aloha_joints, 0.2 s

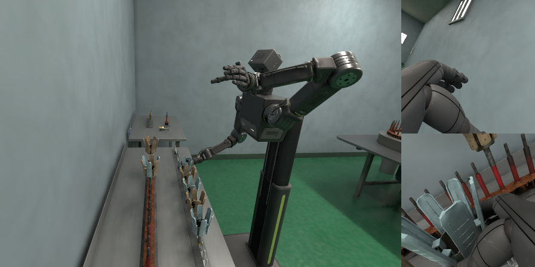R joints -17 28 -19 98 -33 0 132, 442 -158 122, 46 81 -36, 87 -50 -1, 65, tips 13 0 105, 18 78 105, 4 78 105, -11 77 102, -23 75 91. L joints 20 138 -6 136 -148 74 -3, 448 420 731, 98 16 -15, 9 -91 -40, 81, tips 13 10 103, 18 -89 104, 3 -90 105, -11 -90 102, -24 -88 86. Torso joints 858. Base. Camera 643 1047 757, -22 -93 -31, -98 21 7
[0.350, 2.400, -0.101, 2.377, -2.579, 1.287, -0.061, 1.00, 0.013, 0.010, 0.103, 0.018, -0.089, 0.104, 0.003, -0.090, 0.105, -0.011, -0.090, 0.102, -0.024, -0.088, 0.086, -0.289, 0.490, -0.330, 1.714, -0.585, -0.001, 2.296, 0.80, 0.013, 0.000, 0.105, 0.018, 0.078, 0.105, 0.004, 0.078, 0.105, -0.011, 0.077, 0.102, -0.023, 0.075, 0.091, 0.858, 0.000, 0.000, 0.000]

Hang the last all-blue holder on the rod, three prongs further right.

[0.350, 2.400, -0.101, 2.377, -2.579, 1.287, -0.061, 1.00, 0.013, 0.010, 0.103, 0.018, -0.089, 0.104, 0.003, -0.090, 0.105, -0.011, -0.090, 0.102, -0.024, -0.088, 0.086, -0.289, 0.483, -0.327, 1.706, -0.587, 0.006, 2.292, 0.63, 0.013, 0.007, 0.105, 0.018, 0.074, 0.105, 0.004, 0.075, 0.105, -0.011, 0.077, 0.102, -0.023, 0.075, 0.091, 0.858, 0.000, 0.000, 0.000]
